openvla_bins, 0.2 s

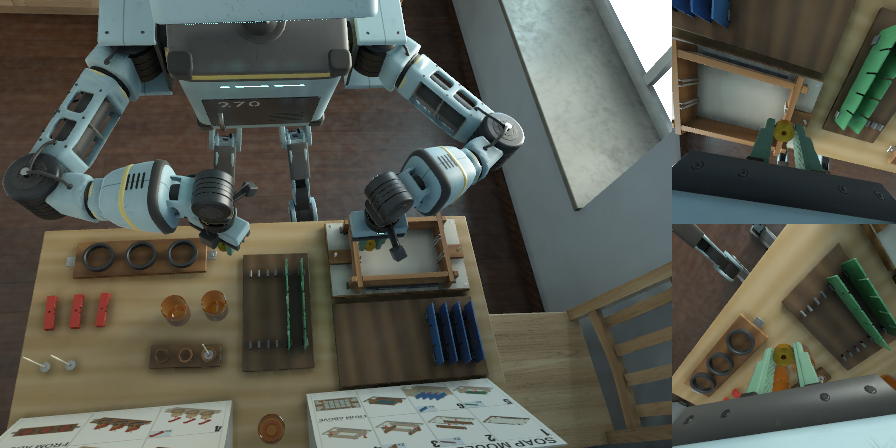R -240 46 1027, -12 46 88, 88 45 -12, 26. L 75 45 1065, -10 45 89, -98 8 -16, 26. Base. Camera 1914, 11 -45 -88

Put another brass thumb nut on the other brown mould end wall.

128 128 128 128 128 128 0 128 128 128 128 128 128 0 127 156 129
